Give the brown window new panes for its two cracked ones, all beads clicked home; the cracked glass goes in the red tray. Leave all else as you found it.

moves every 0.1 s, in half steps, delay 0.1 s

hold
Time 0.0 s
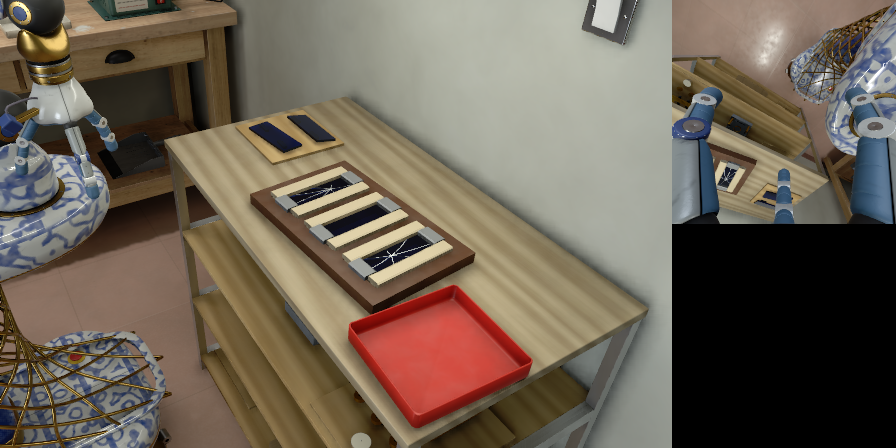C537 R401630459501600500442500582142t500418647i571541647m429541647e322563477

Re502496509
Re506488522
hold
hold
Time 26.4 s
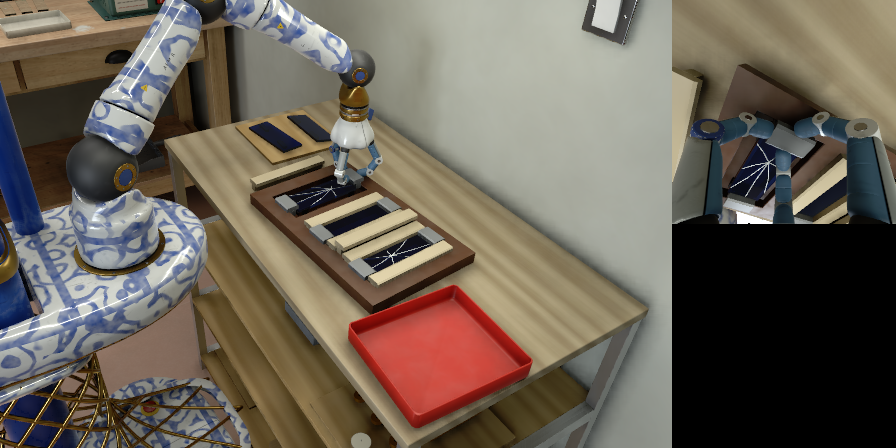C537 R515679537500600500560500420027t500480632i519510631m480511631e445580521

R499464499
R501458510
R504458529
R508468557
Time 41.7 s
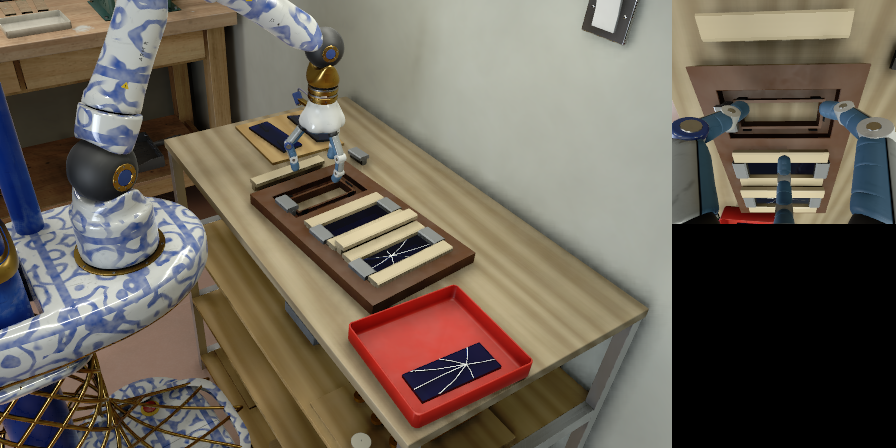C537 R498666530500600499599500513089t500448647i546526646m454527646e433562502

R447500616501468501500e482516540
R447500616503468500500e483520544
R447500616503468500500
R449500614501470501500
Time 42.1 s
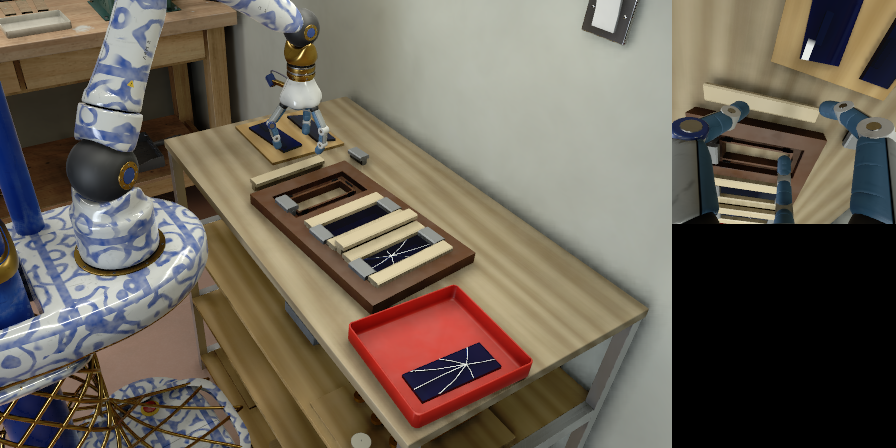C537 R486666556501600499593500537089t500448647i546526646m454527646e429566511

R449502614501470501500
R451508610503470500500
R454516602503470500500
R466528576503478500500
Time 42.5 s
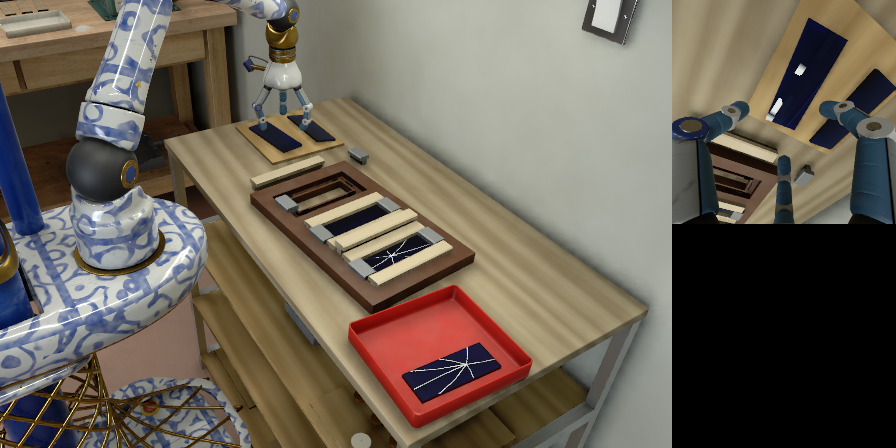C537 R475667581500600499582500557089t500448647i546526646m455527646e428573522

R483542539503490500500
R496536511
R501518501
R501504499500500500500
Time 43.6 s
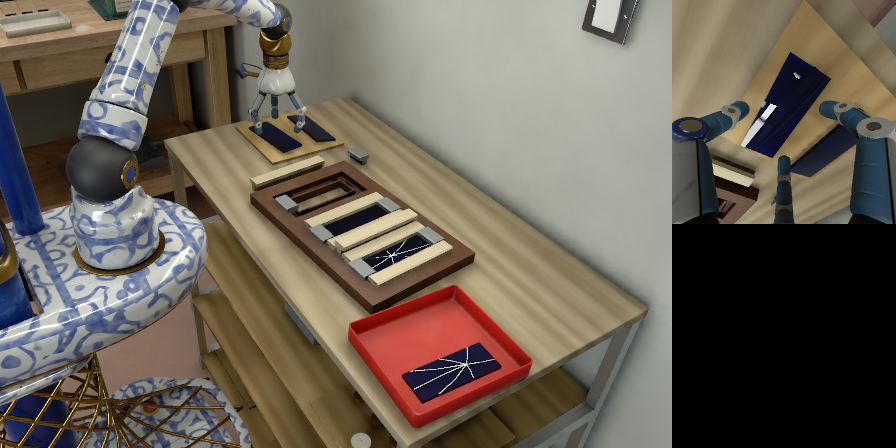C537 R472674589500600500577500563089t500448647i546526646m455527646e428579529

R507534505
R503528500
R500516497
R500504500
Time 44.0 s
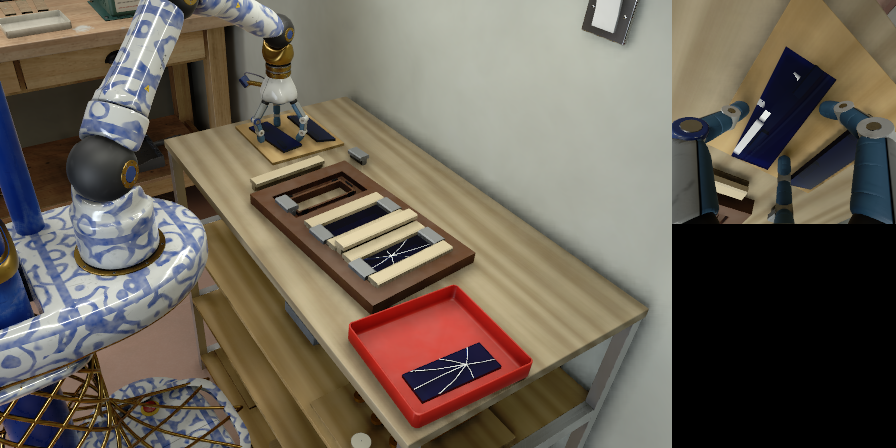C537 R473681590500600500577500563089t500448647i546526646m455527646e430583532

hold
Rm501499501
Ri497498500m503498500
Rt500505500i492496500m508495500
Rt500511497i489494495m510494496
Rt500512495m510494495
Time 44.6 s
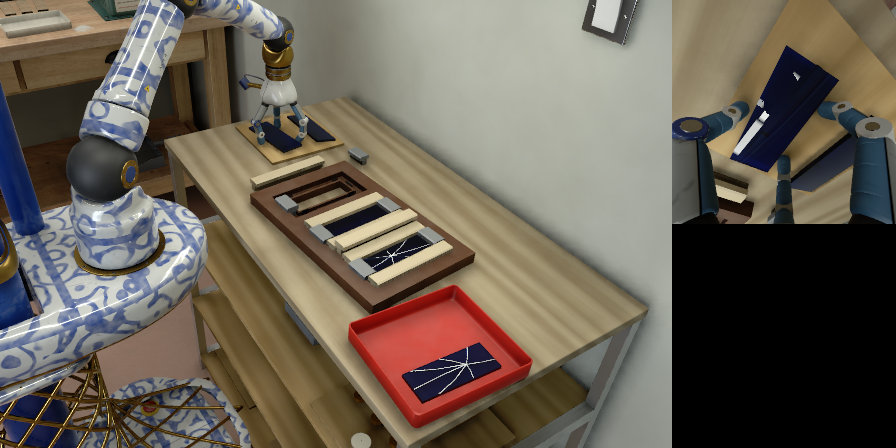C537 R473682590500600500577500563084t500449647i543524646m456525646e430583532

Rt500503500i497498501m503498501
Rt500506501i494495502m505495502
Rt500511501i489491501m511492501
Ri488490498m511491498
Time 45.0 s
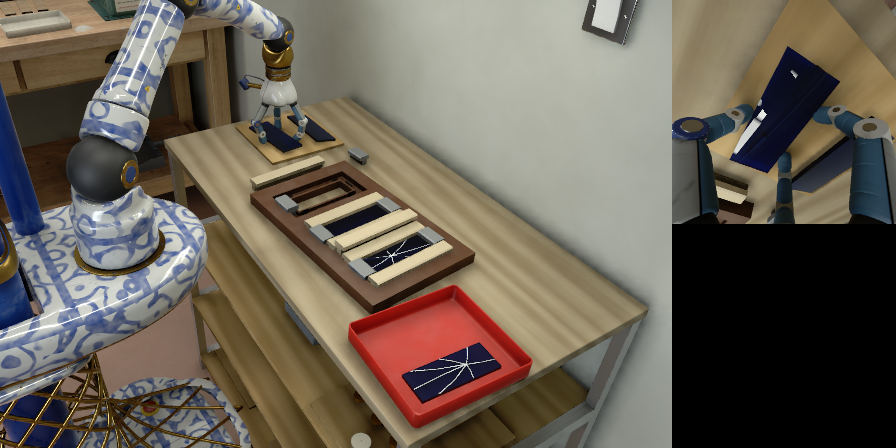C537 R473682590500600500577500563072t500454646i536523645m463523645e430583532

Rt500515498i489490495m512490496
Ri491490495m509490497
R500498500i490492495m510492496
R500490500i492492497m509492497
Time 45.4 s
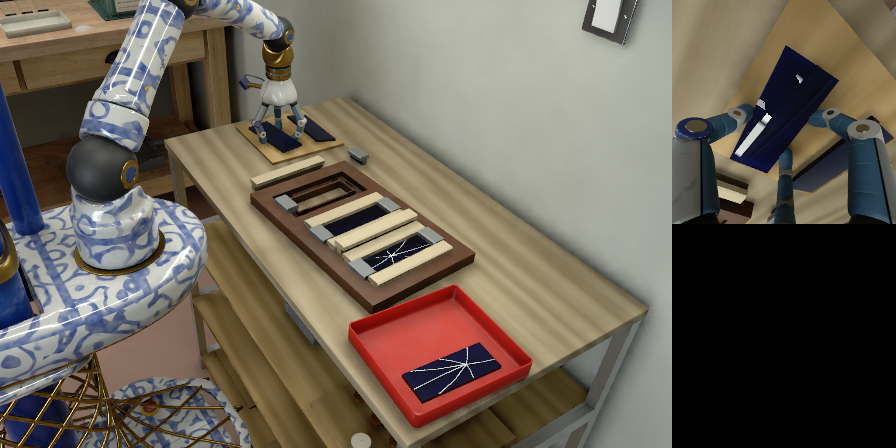C537 R473682590500600500577500563064t500454647i530520644m469521645e430583532

R500480500
R500462500
R503446497500502500500
R508440479500512500500
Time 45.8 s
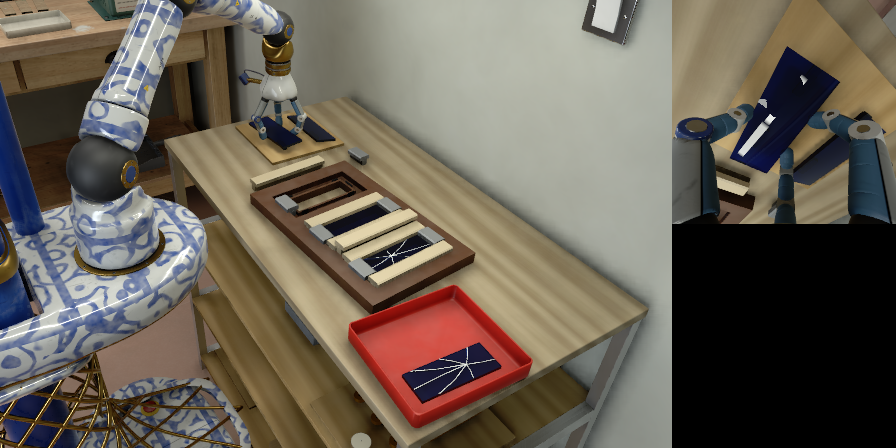C537 R473677590500600500577500563062t500454647i529521643m471521644e429581530

R518446457500528500500
R533464426500552500500
R546484398499570501500e491464460
R551492386499578501500
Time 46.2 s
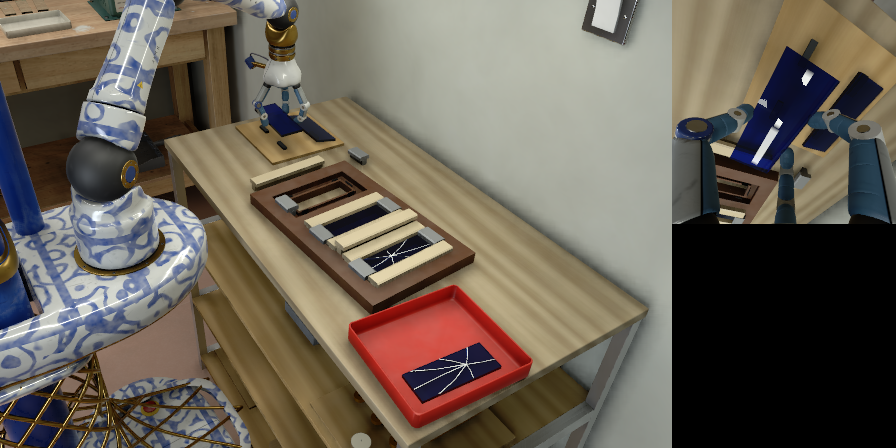C537 R477666580500600501590499544062t500454647i529521643m471521644e428573523

R551496383497580500500
R553498381497580500500
R553500381497582500500
R553500381497580500500
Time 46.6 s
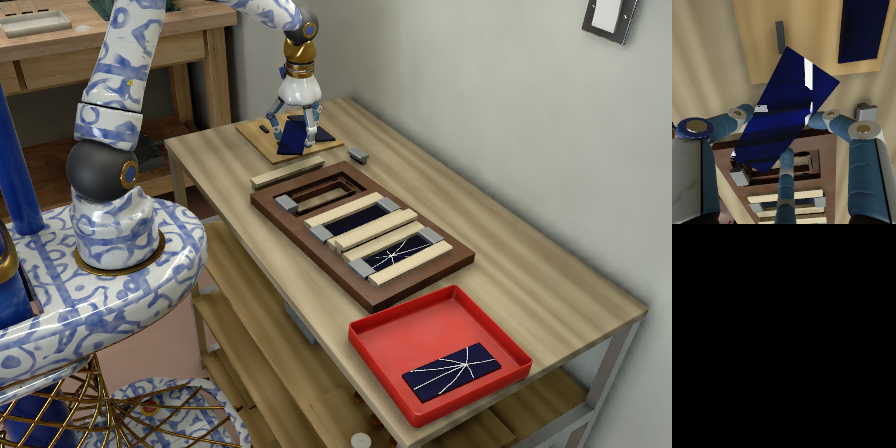C537 R488666555500600501599500485062t500454647i529521643m471521644e428567514

R553500384497578500500
R549510393497574500500
R541522408499564499500
R523536445499538499500
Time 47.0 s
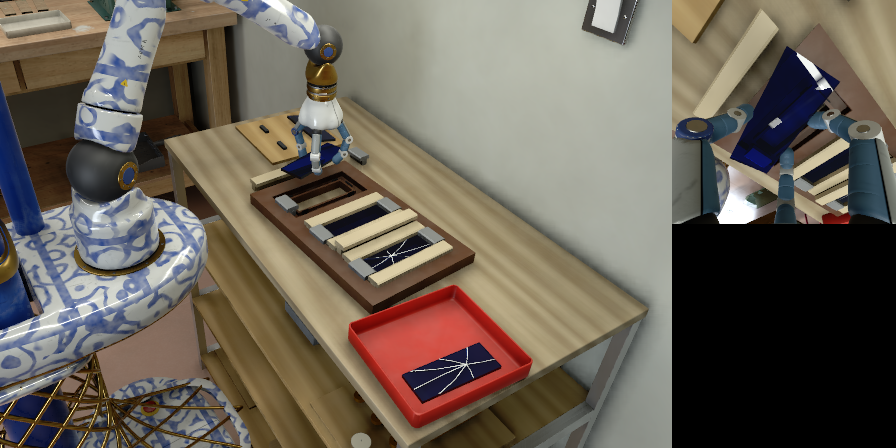C537 R499667529500600501572501431062t500454647i529521643m471521644e431565509

R508542479
R502528496497502500500
hold
hold
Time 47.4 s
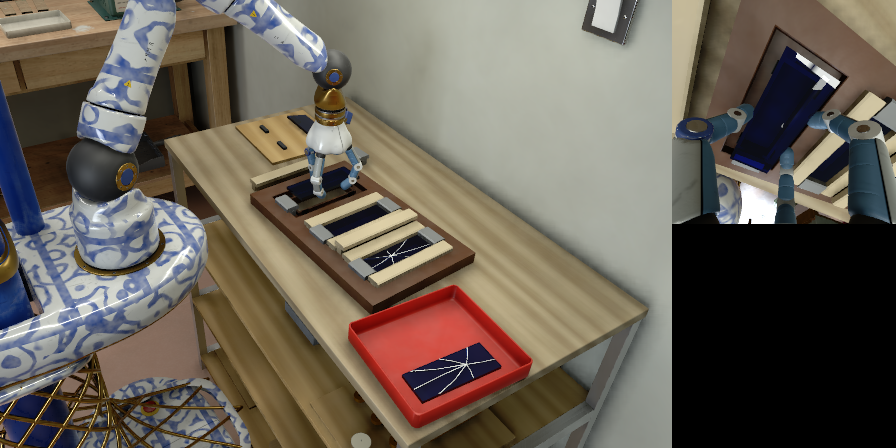C537 R503675521500600500559500419062t500454647i529521643m471521644e436567510

hold
hold
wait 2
R499512501506500495500
R497524500509498489500
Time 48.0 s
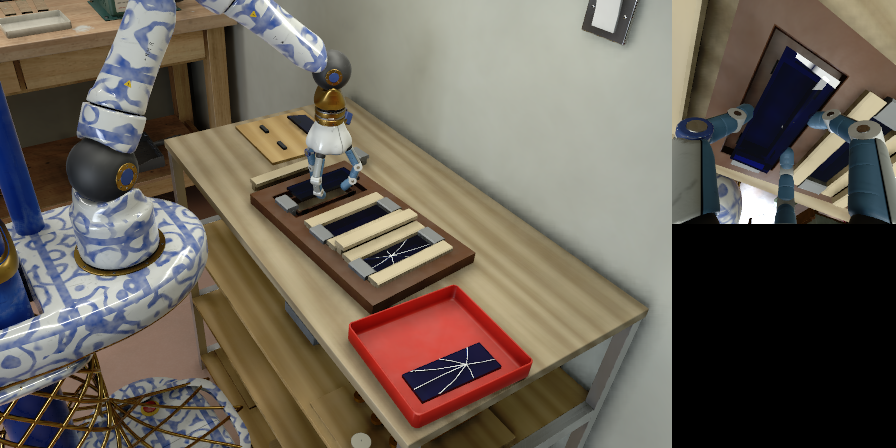C537 R503675521500600499559499419062t500454647i529521643m471521644e435567510

R497524497506498492500
R499518499
R500510500
hold
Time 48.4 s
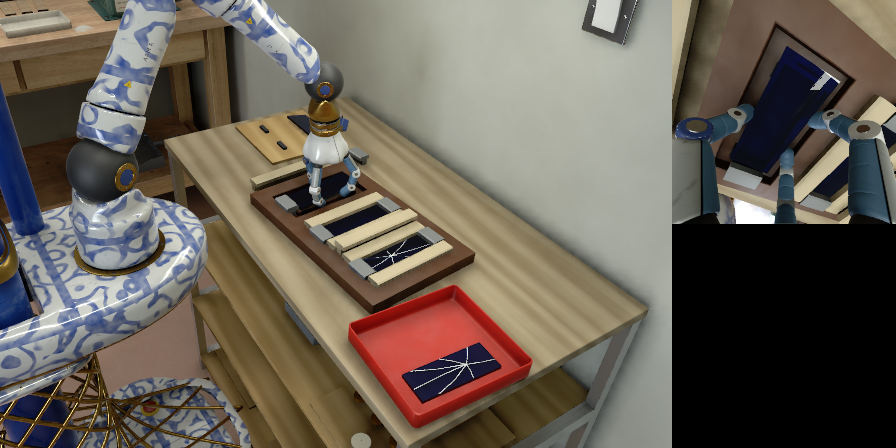C537 R502680521505600504560500420062t500454647i529521643m471521644e436567509

R496500496
R492500494
R492500494
R493500495
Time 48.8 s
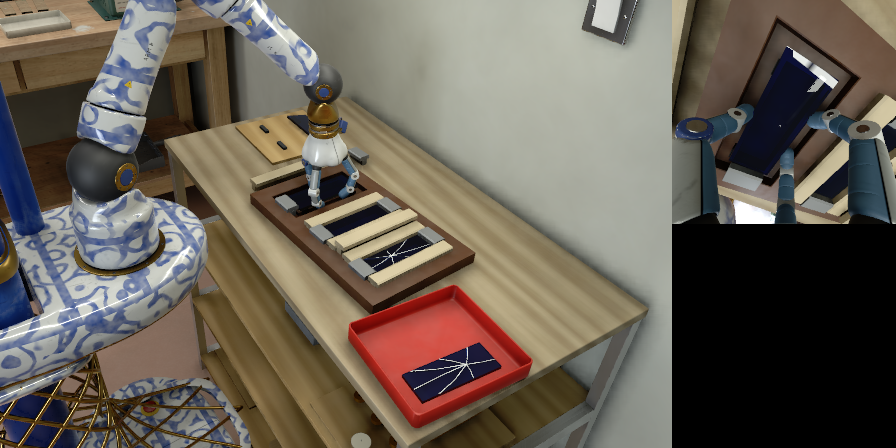C537 R502680521505600504560500420062t500454647i529521643m471521644e436567509

R496502496497500503500
R497504497495500507500
R499506499495500507500i493492497m503491499
R499506499494498505500
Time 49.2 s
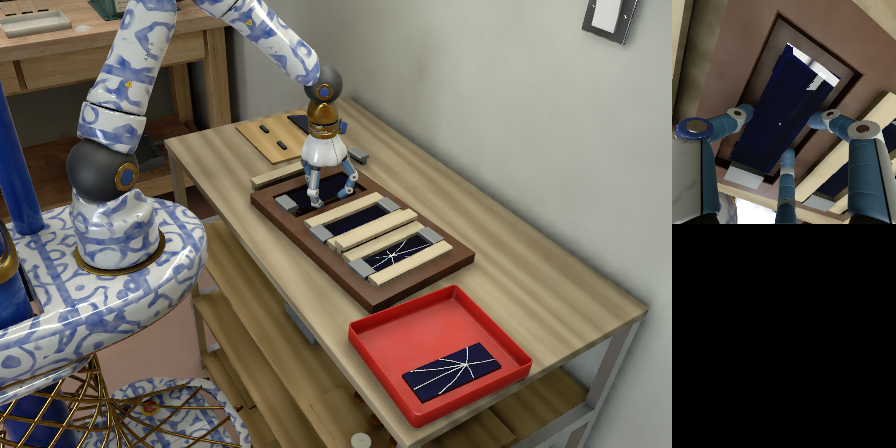C537 R501680521503600502559500420061t500454647i528521643m473521644e436567510

R499506499496498504500
hold
Ri496491498m504491498
hold
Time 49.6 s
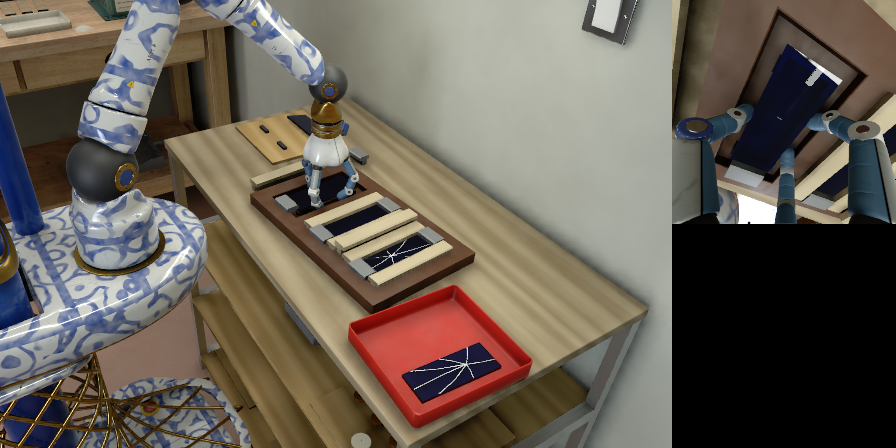C537 R501681520500600500560500420060t500454647i527521642m472521645e437568511

R500504500t500511498i497494499m504494498
Rt500504500i499498500m501498500
Rt500499500i500500501m500500501
Rt500499500i501500502m499501502
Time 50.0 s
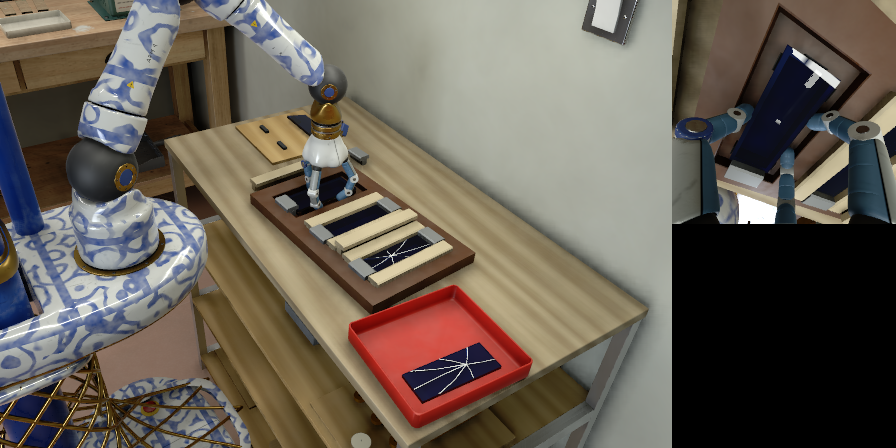C537 R501681520500600500560500420062t500454647i527522643m472522645e437569511

Rt500498500i502500503m498501501
Rt500498500i502501503m497501501
Rt500497500i503501502m496502501
Ri504501502m496502501
Rt500499500m496502501
Rt500499500i505502501m496502501
Ri505502501m496502501
Rt500498500i505502501
hold
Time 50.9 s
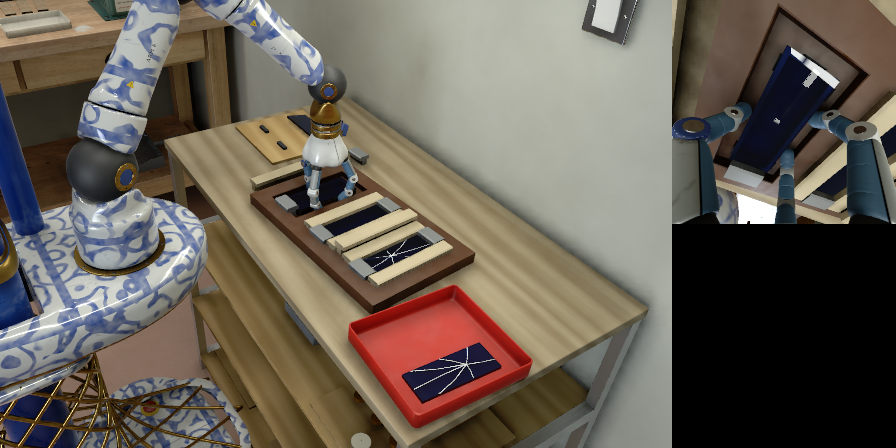C537 R501681520501600500560499420068t500451647i530523646m469523646e437569511

Ri504501501m496502501
hold
hold
Rt500497500i504502501
hold
Ri504502501
Rm496503500
hold
Rt500497500
hold
hold
Rt500496500m499503500
Rm499503501
hold
hold
Rm500503500
hold
Rt500495500m500504500
hold
hold
Ri503503501m501504500
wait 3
Rm502504500
Rt500494500
hold
hold
Rm502504500
hold
Rm503504500
Ri502503501
hold
Rt500493500
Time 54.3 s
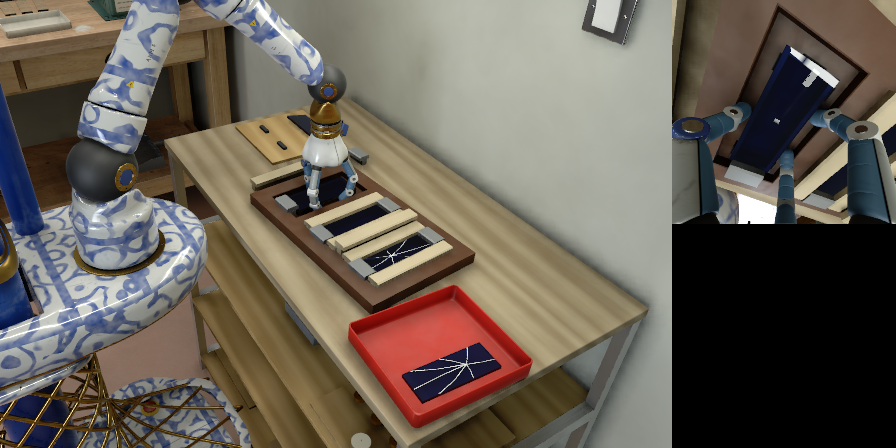C537 R501681520501600500560499420069t500450646i531523646m468523647e437569511

hold
Rm502505500
Ri502504501
R499502501
R499492501
R500482500e493496501
R500472500t500493500m500503500
R501470501i500501500m499502500
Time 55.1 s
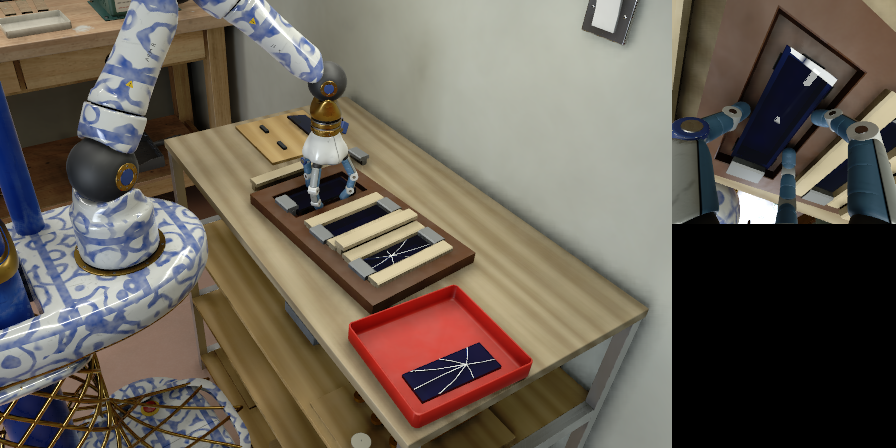C537 R501679520500600500560500420072t500448646i533526647m470526647e436568511

R500480500t500501500i502499499m495498500
Rt500506500i506498499m492497500
Rt500507500i507498499m491498500
Ri507499500m493499500
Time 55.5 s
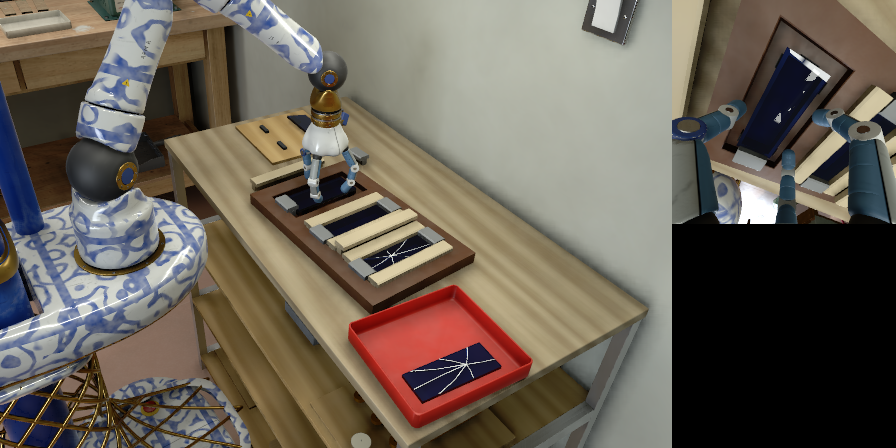C537 R501675520500600500560500420077t500446646i535525647m466525647e434566510

Rm495500500
hold
Rm498500500
Ri501500500
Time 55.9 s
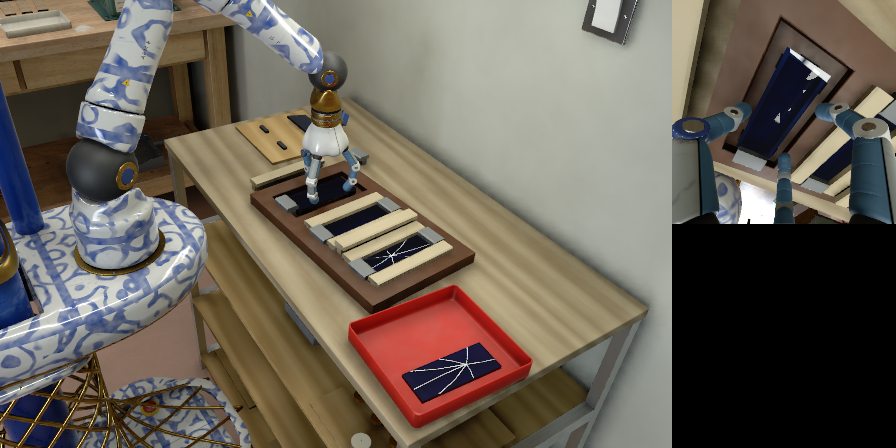C537 R501675520500600500560500420081t500451646i541524647m458524647e434566510

R500496500t500503500i498498500m502498500
R501480501t500508497i493495495m507496495
R504462507t500512492i490494490m510494491
R513460536t500512490i490494488m510494488
R525468571t500505494i496498494m504498494
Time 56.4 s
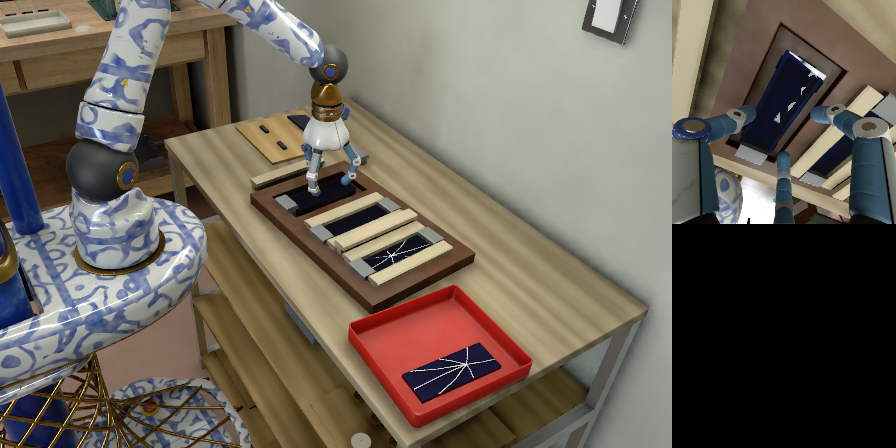C537 R501672521500600500560500420069t500456645i537521644m463521644e433565509

R535482594t500503496i497499496m503498496
R537494603
R540500606
R540502606t500501498
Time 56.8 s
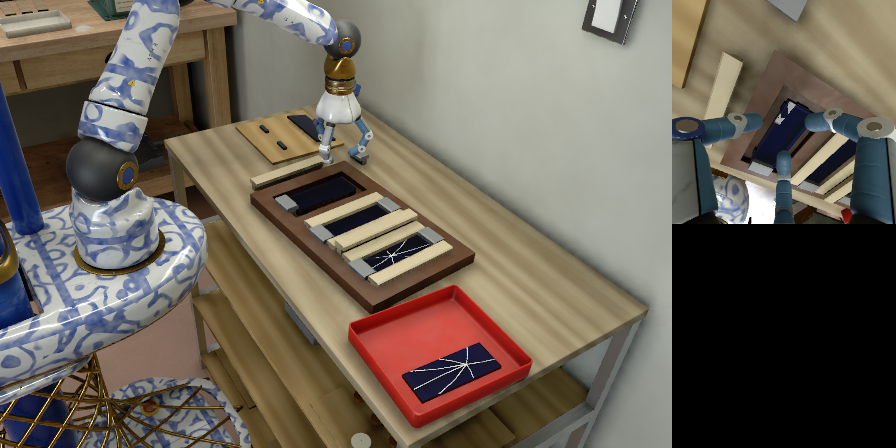C537 R508665540500600499560499420051t500466636i529517634m471517635e436572517

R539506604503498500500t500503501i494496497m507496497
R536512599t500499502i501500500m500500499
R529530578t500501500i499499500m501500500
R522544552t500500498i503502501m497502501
